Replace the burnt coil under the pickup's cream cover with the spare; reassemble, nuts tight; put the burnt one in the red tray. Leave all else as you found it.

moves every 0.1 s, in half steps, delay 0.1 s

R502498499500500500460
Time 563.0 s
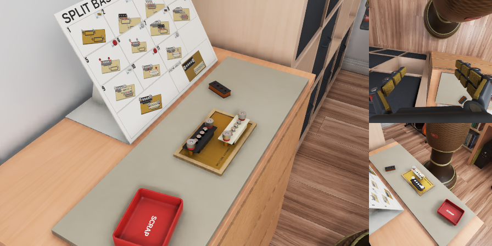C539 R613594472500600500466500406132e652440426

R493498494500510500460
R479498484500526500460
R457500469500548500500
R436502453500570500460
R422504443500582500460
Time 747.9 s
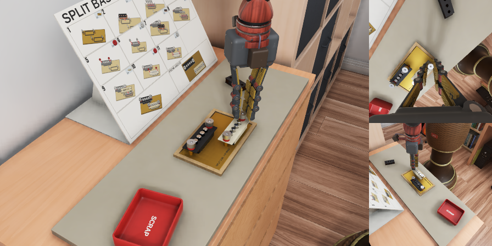C539 R531621417499600500600501501015e597470410

R502498501500620500500
R502498501500620500500
R502498499500620500500
R502498499500620500500
R502498499500620500500
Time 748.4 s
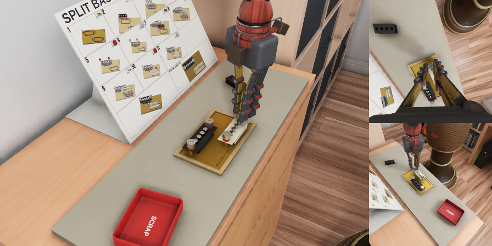C539 R532621418500600500554501416015e597470410

R502498499500620500500
R502498501500620500500
R502498501500620500500
R500498500500622500500
R500498500502622501500
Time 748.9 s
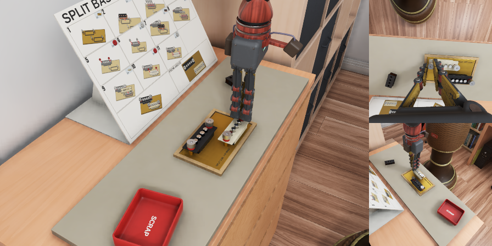C539 R532621418500600500448500414015e597470410

R500498500502620501500
R500498500499620502500
R500498500499622502500
R502498501500616500500
R500496500500602500500
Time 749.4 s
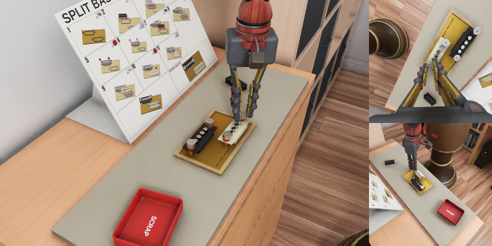C539 R532622417501600500400501508015e597470410

R502496501500564500500
R501496502
hold
hold
R501496502502530501500
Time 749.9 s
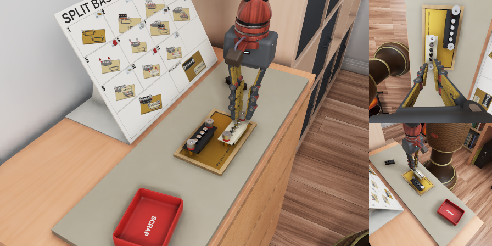C539 R532622417501600500410501544015e597471410

R501496502502554501500
R502496501499540502500
R499496502499516502500
hold
hold
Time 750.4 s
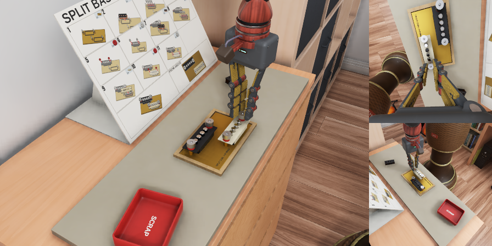C539 R532622417501600500425501566015e597470410

R499496502500502500511
hold
hold
hold
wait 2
R504498499
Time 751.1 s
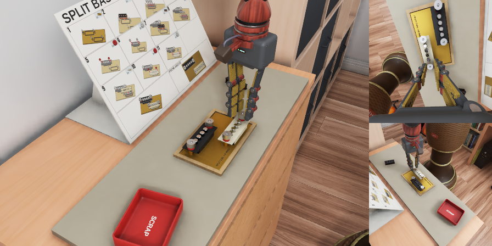C539 R531621418501600500425501566026e597471410

hold
R504496501
hold
hold
hold
R502486501
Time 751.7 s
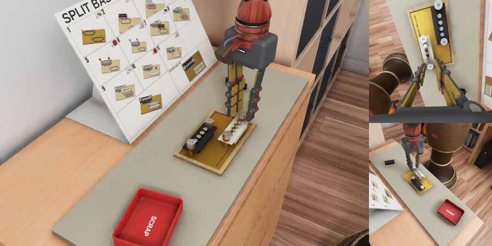C539 R532621417501600500425501566026e597470410

R502476501
R502468501
R505470504500494500509
R503480518500470500500
R505492536500442500500
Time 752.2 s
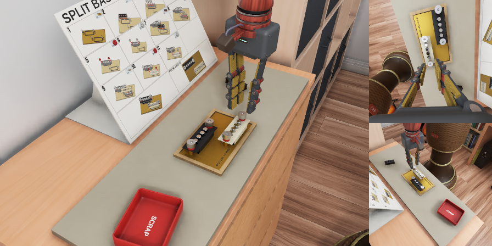C539 R532616418500600500422500563026e599467409

R503498563500418500500
R504498582500404500500
R506496593500396500500
R508496593500394500500
R507496595500404500500
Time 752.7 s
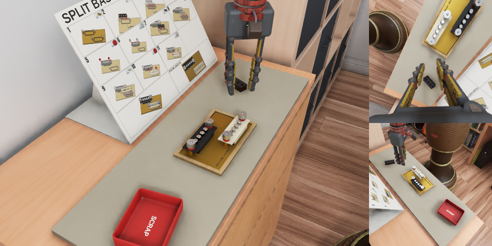C539 R532616437500600500401500485035e600468418

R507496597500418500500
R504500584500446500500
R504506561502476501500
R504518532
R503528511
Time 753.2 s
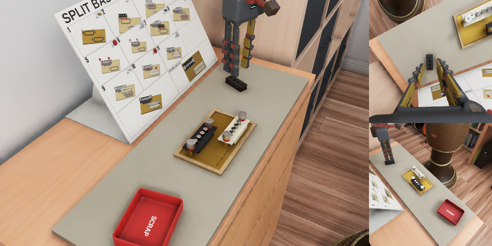C539 R533618459500600500422500438035e600472431

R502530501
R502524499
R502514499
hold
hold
